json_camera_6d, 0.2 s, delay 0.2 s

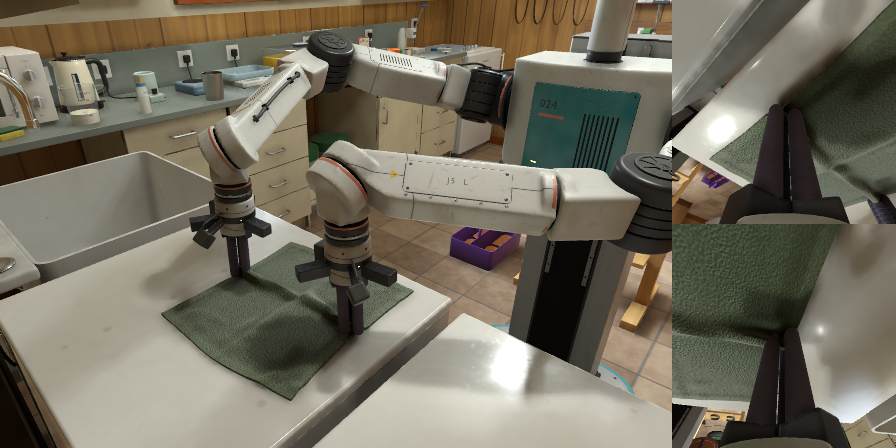R -179 88 866, -1 88 48, -93 17 -33, 9. L 25 159 719, 6 90 43, -94 20 -28, 9. Camera 488, -2 -89 -46
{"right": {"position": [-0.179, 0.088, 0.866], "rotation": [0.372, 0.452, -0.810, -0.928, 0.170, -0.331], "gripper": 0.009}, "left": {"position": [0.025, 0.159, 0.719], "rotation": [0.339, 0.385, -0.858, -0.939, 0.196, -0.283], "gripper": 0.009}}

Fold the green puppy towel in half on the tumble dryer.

{"right": {"position": [-0.169, 0.051, 0.857], "rotation": [0.364, 0.458, -0.811, -0.931, 0.168, -0.323], "gripper": 0.004}, "left": {"position": [0.032, 0.123, 0.708], "rotation": [0.339, 0.384, -0.859, -0.939, 0.198, -0.282], "gripper": 0.004}}
